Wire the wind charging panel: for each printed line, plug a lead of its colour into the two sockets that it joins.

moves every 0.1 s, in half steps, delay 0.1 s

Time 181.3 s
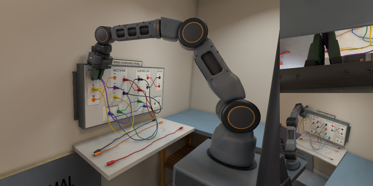C508 R447511428470591529569500572012e544468391

R484500518
hold
hold
hold
R497500506
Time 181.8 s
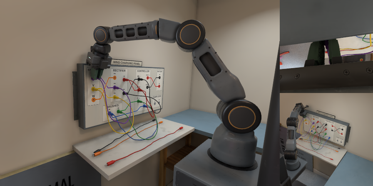C508 R446511429470591529569500572012e542469392

R502500502
R504500500
R504500500
hold
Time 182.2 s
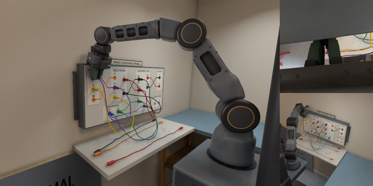C508 R446511429469590529569500572012e544468392

hold
R502500502500502498515
R500500504
hold
R500500504500500500500
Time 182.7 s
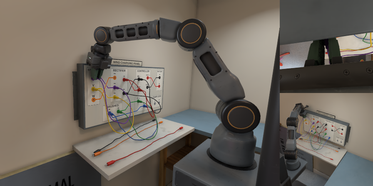C508 R446511429469591530569500572012e543468392

hold
hold
hold
hold
R513476493
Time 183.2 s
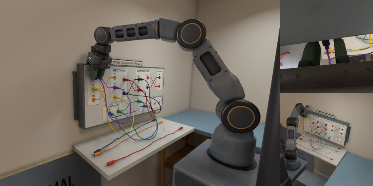C508 R446511429469590530569500572027e543468392

R529454487500502500500
R560452496500508502500
R585466509500516502503
R600472517498520502500
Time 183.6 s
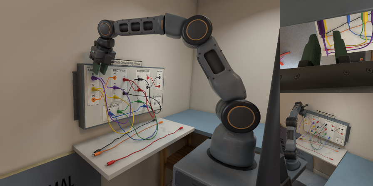C508 R453504428470590530571500570027e550465390

R604474517498520500504
R607478519498520500500
R607482523498520500500
R607492527498522500500
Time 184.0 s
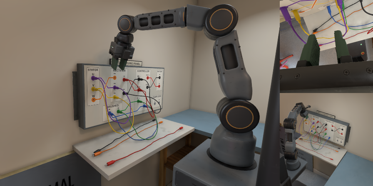C508 R475498432473590534581502559031e568458386

R606502529498524500500
R602516533498526502500
R599528540498528502503
R595538542498528500500
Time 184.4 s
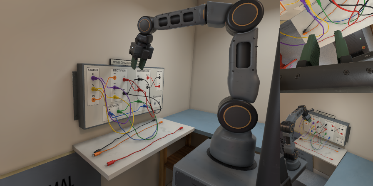C508 R497498439478590537589504545031e583456380

R589546545498528500500
R584556547498526500500
R578562548498526500500
R574568548498528502500
